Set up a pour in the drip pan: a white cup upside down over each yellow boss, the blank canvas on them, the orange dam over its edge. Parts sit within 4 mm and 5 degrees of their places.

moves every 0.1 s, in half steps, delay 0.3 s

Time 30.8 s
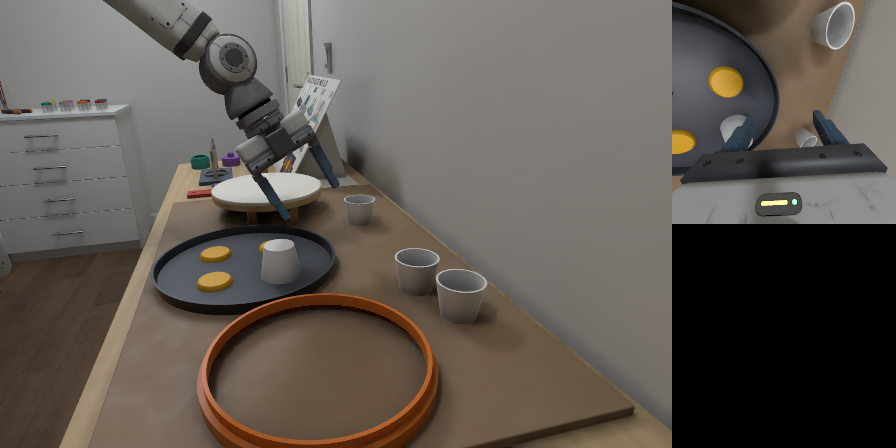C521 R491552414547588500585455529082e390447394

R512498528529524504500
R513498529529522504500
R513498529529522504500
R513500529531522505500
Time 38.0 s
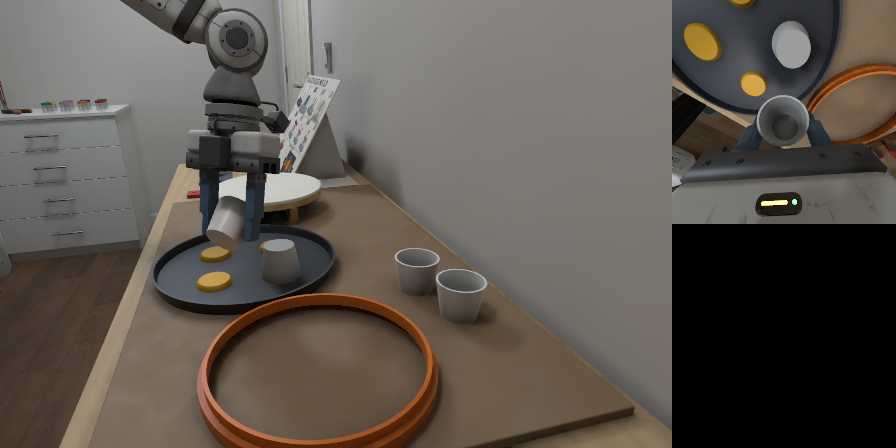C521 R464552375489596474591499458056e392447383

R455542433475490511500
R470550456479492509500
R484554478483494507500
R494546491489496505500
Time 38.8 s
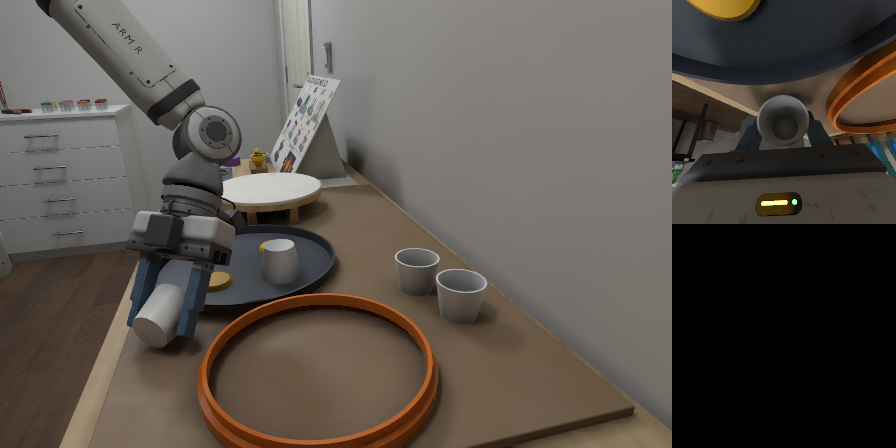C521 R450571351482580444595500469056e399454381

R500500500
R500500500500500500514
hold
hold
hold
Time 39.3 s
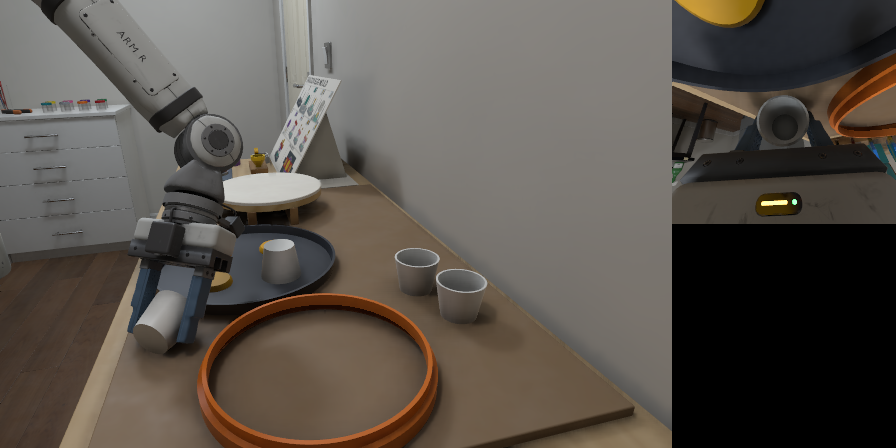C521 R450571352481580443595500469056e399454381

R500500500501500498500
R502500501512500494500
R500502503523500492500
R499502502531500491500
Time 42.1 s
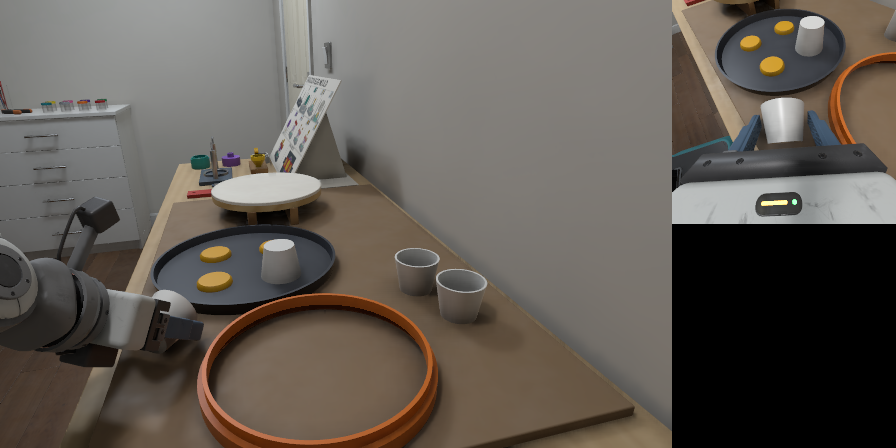C521 R451571357525558577595500469067e392460337

R500500500500498500497
hold
hold
R500500500498500499497
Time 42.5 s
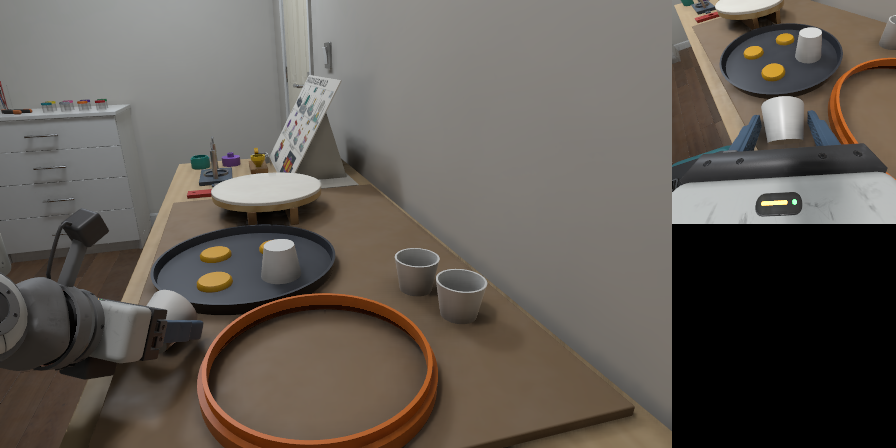C521 R451570357526554580595500469067e393461336

hold
R500498500500500500497
hold
R500500500500500500497
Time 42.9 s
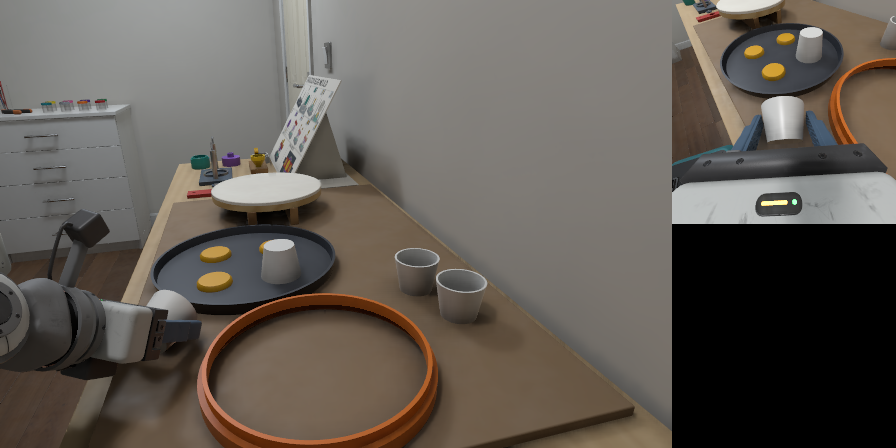C521 R451571357526555580595500470062e393461336

hold
R500500500500500500497
hold
hold
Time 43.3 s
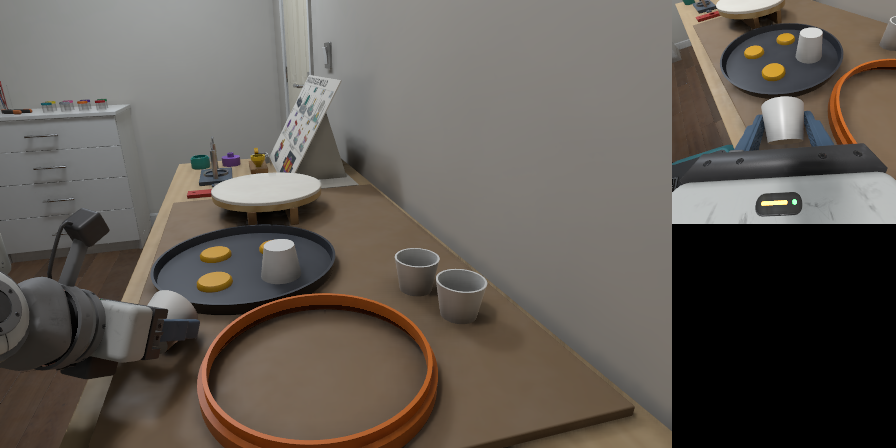C521 R451570357525554580595500470056e393461336

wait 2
R499476502490492503500
R499452504480482503500
R500442510475476504500
R501446513473474503500
R504454518472474502500
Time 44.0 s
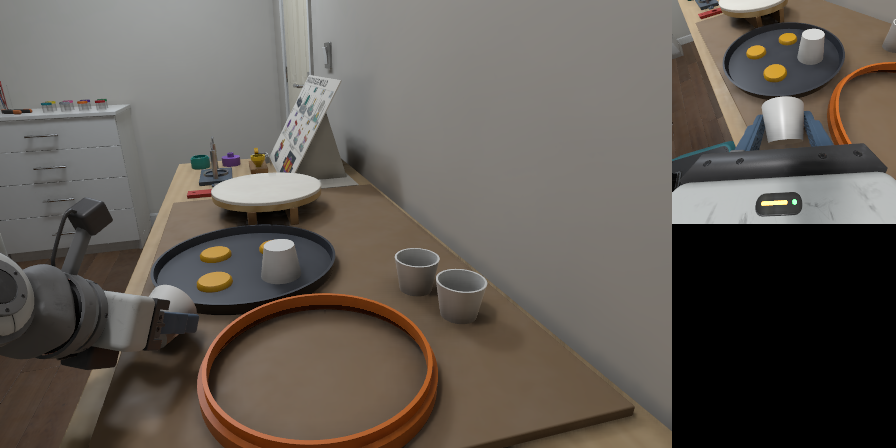C521 R451567357521558578597500474055e392459337

R507462525473474500500
R511474530473474500500
R514480532474474499500
R513484537474474499500
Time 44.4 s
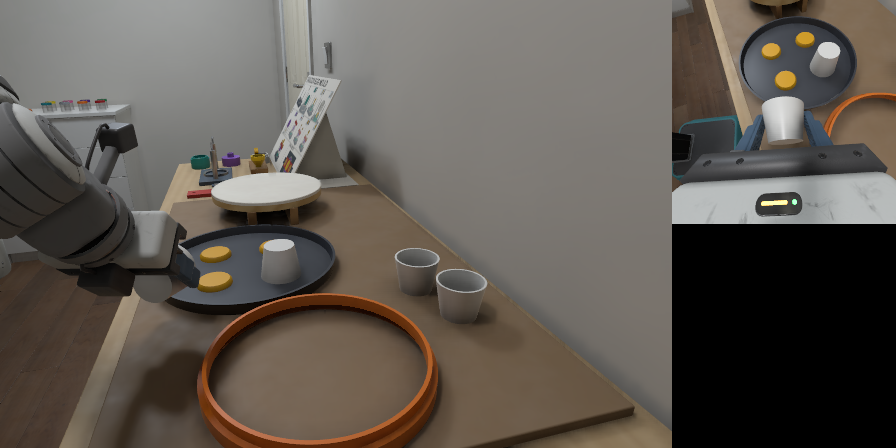C521 R452556361506574567600498493055e387449348

R513484537474472496500
R514488535474472496500
R514488535473474493500
R516490536474474491500
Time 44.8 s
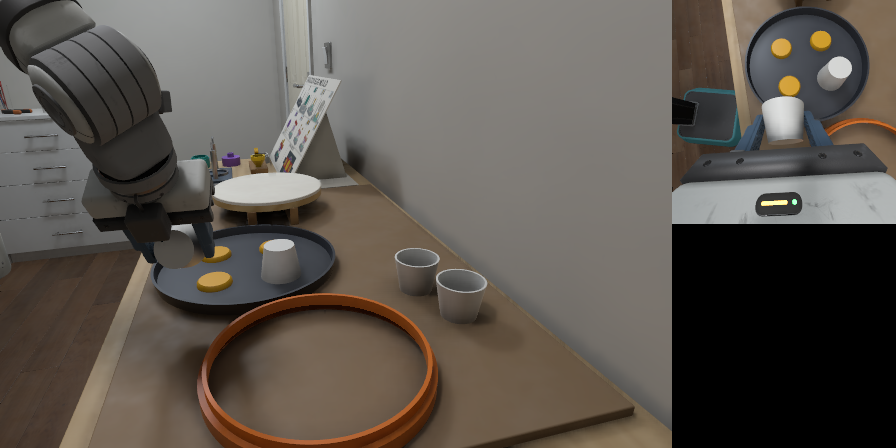C521 R455552368495586551599497514055e386445358

R515492538474474491500
R516494536475474490500
R516494536477474488500
R516496536478474486500
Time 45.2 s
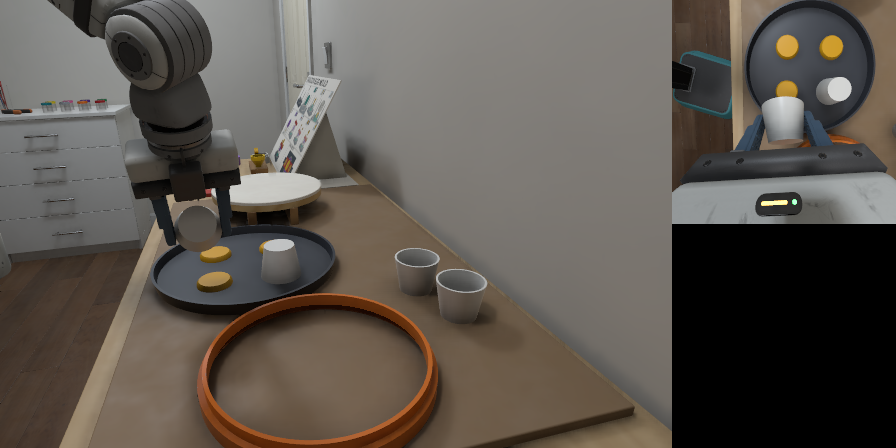C521 R458550376492594532594497535055e386443367

R516498536476474485500
R518498537477474484500
R518498537479474485500
R518500537480474483500
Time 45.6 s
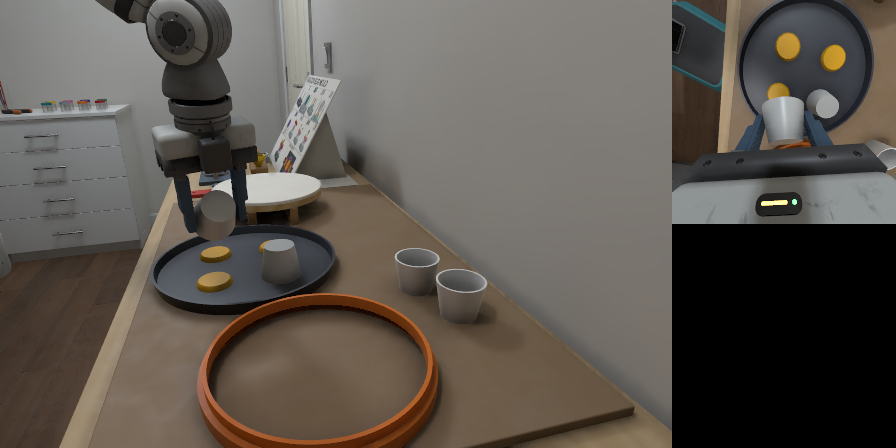C521 R462549385498599510583496555055e384441378

R518502537480474480500
R518500537481474479500
R518500537484474478500
R519500538484472478500
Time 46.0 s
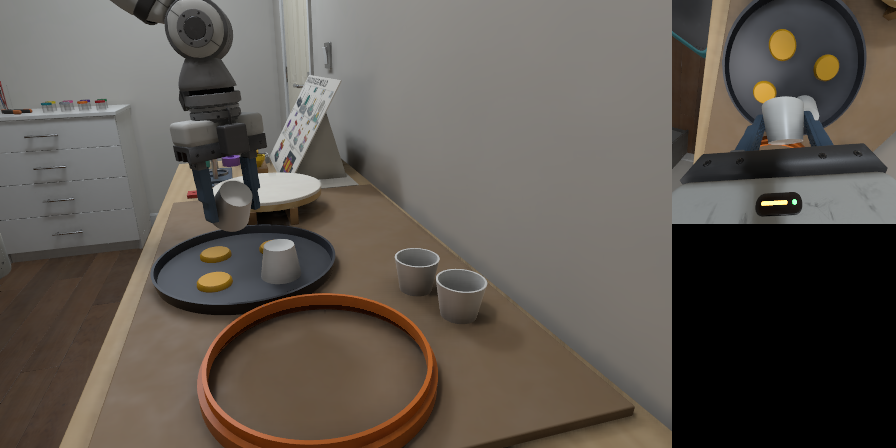C521 R465549392508600497572496570055e383440383

R519502538484474478500
R519502538486474478500
R518502537487474476500
R518502537489474475500
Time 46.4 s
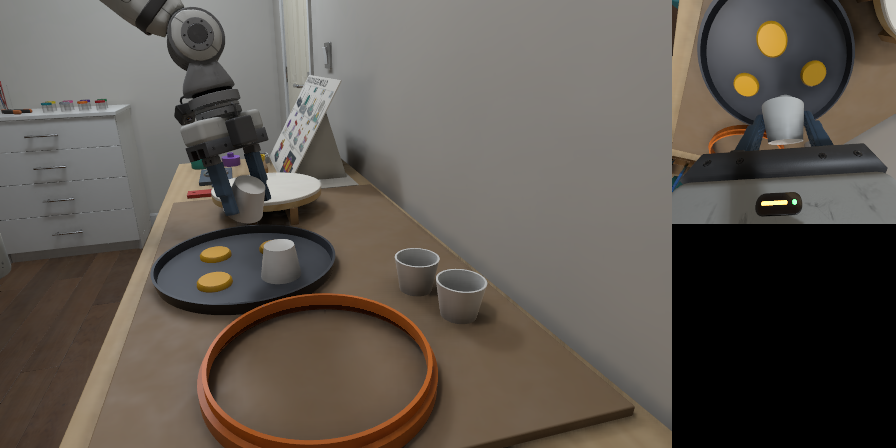C521 R470549401528595487553496585055e380439391

R516504539489474475500
R516510536487474476500
R515516530489476477500
R511524523492478480500
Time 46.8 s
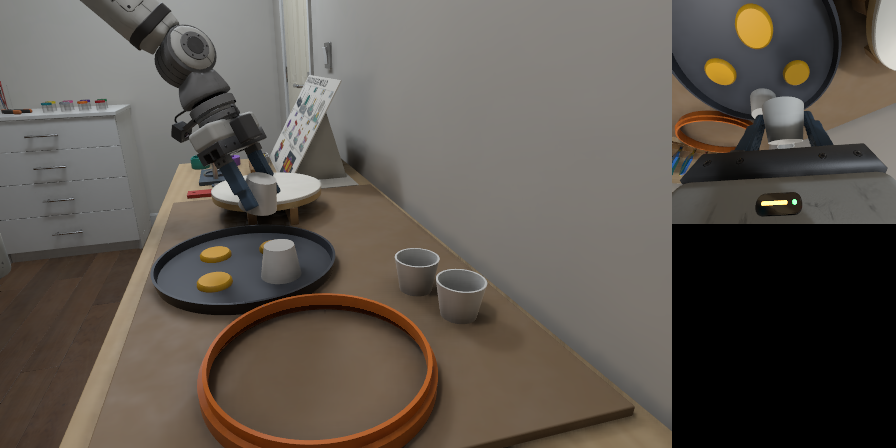C521 R473550409545588486537496593055e378439394

R508532513494482484500
R505538506497486488500
R504540505498490489500
R500524503500494493500
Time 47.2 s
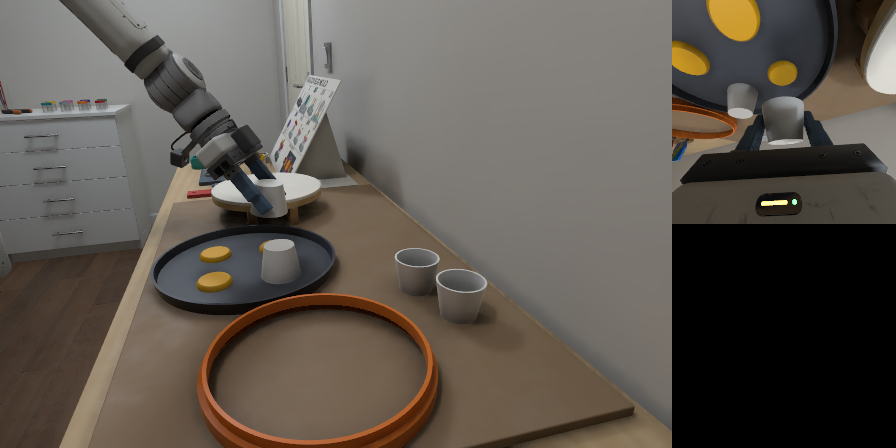C521 R475554415561579489520498598055e380440398

hold
R500498500
hold
hold
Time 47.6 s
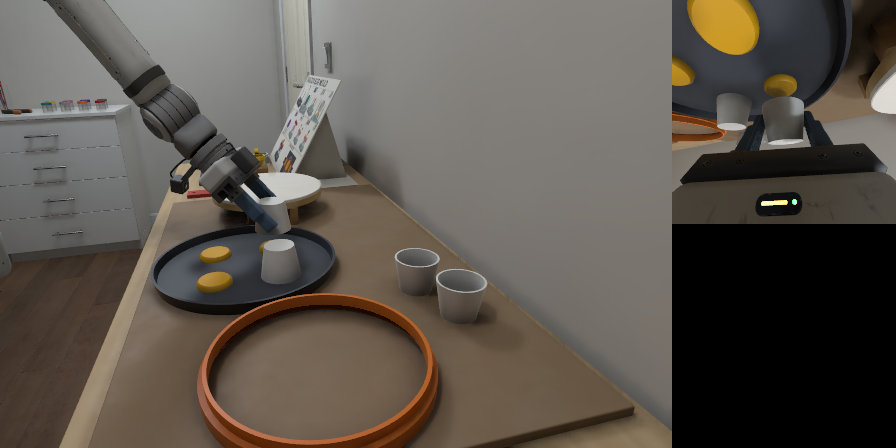C521 R476561416566575492514498599055e384444400

hold
hold
R498518499
R498538499
R500538500
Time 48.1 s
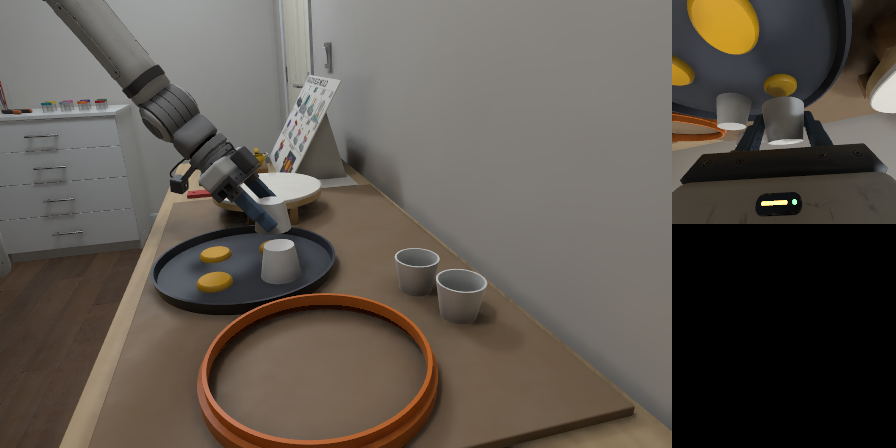C521 R476561416566575492514498599055e384444400

R500526500
R497520500
R498518499
R500510500
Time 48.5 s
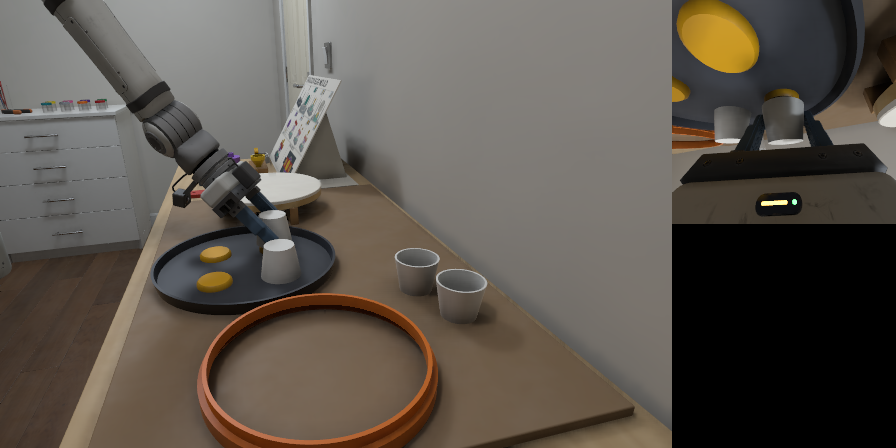C521 R476568415566575492514498599055e387447401

R500502500500500500515
hold
hold
hold
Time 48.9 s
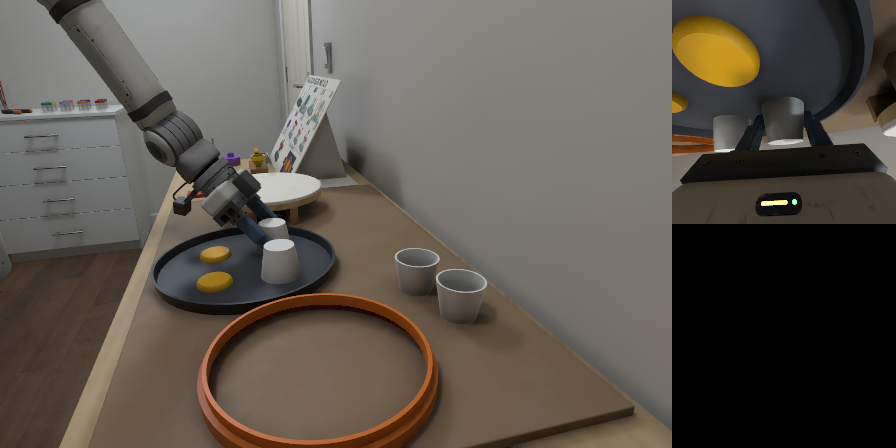C521 R476571415566575492514498599055e389449402

hold
hold
R501466498494496501500
R501434498489492502500
R503422495483486503500
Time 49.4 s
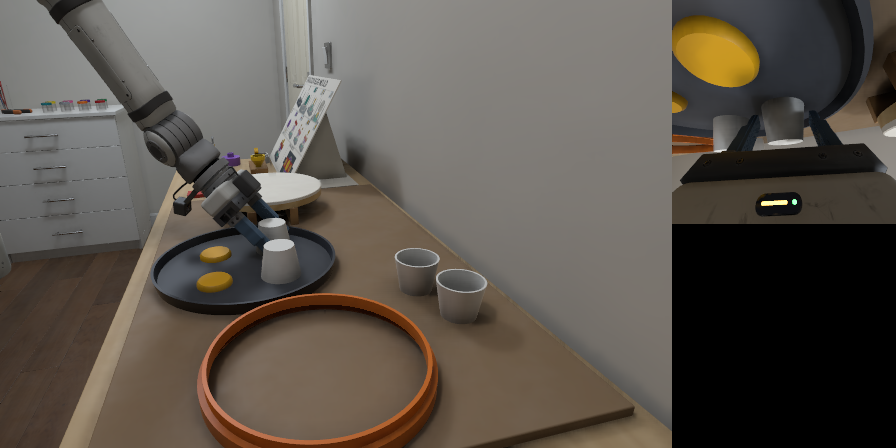C521 R476571415566575492514498599070e389449402

R509430491480480503503
R515450489476476503500
R517470487473474503500
R518486488472474505500
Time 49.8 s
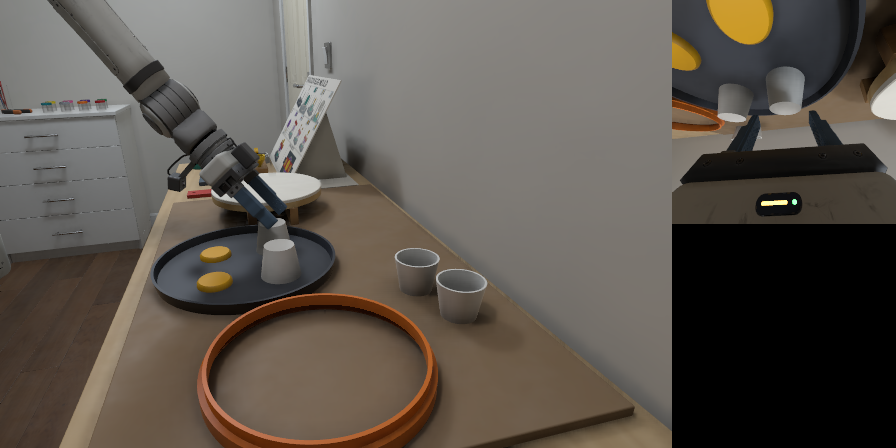C521 R477556414566575491503509600073e381442398

R519494487472474505503
R519500484472474505500
R520500485472474505500
R519498487472476505500
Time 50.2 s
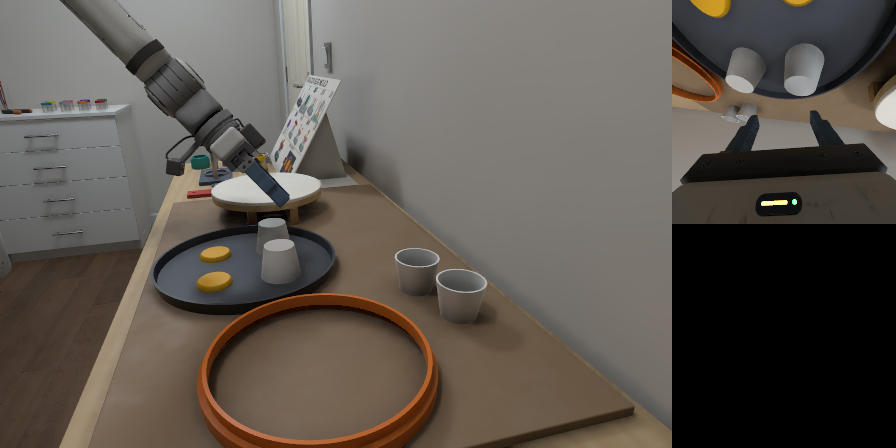C521 R480552412566574489486526595076e381441397

R519498487472476505503
R519498487474476506500
R518500486474474506500
R518498486472474505500
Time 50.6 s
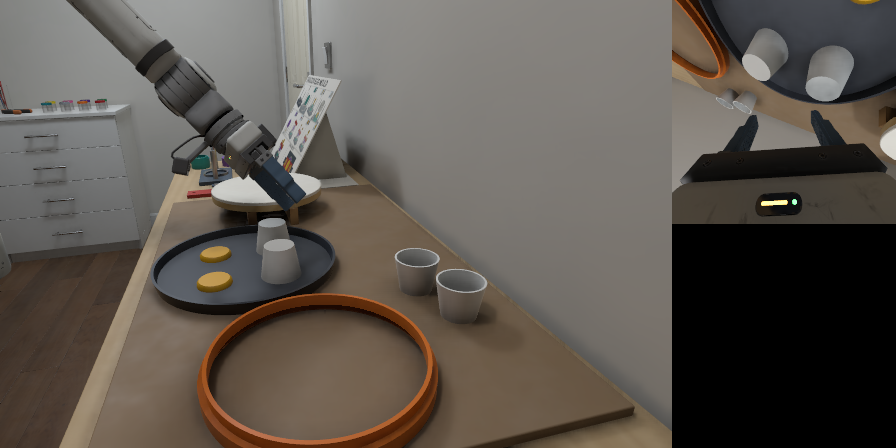C521 R485552409566574486465546581079e384443396

R519498487472476505500
R519500487474476506500
R519500487474474506503
R518498486473474507500
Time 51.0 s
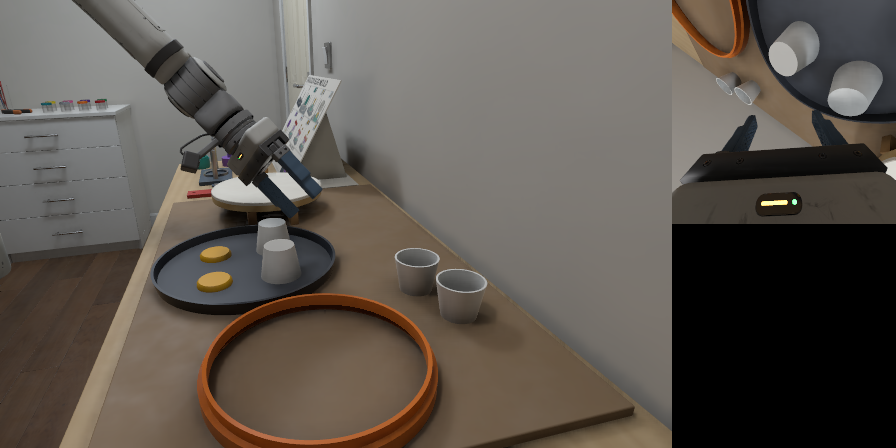C521 R489552406566573483449560562079e386444396

R519498487473476507500
R519498487475476507500
R518500486474476509500
R519498487473476507500
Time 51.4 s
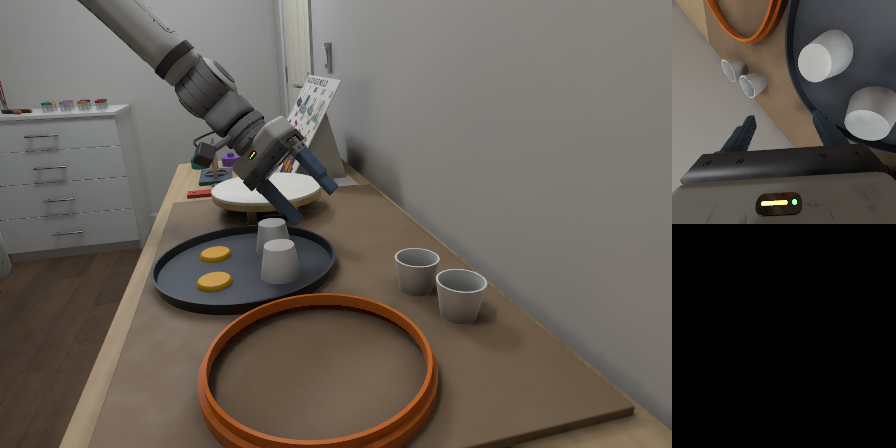C521 R493551403566573481438566541082e388446395

R519498487473474507500
R519498487474474509500
R518500486474476509500
R519500487474476509500
